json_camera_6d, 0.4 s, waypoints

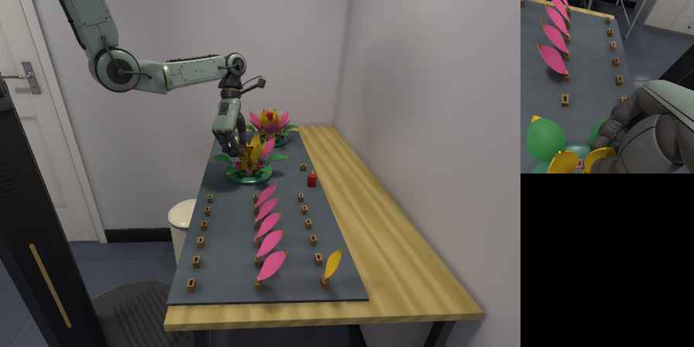R -64 -78 962, 28 77 57, -46 63 -62, 9, tips 19 42 149, 31 70 150, 8 70 150, -13 51 69. Base. Camera 509, 0 -88 -47
{"arm": {"position": [-0.064, -0.078, 0.962], "rotation": [0.841, 0.091, -0.534, -0.463, 0.630, -0.623], "gripper": 0.009, "thumb": [0.019, 0.042, 0.149], "index": [0.031, 0.070, 0.150], "middle": [0.008, 0.070, 0.150], "ring": [-0.013, 0.051, 0.069]}, "base": [0.000, 0.000, 0.000]}

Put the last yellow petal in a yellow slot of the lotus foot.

{"arm": {"position": [-0.044, -0.090, 0.922], "rotation": [0.904, 0.029, -0.427, -0.342, 0.648, -0.680], "gripper": 0.017, "thumb": [0.019, 0.039, 0.149], "index": [0.031, 0.074, 0.150], "middle": [0.008, 0.073, 0.150], "ring": [-0.013, 0.048, 0.079]}, "base": [0.000, 0.000, 0.001]}
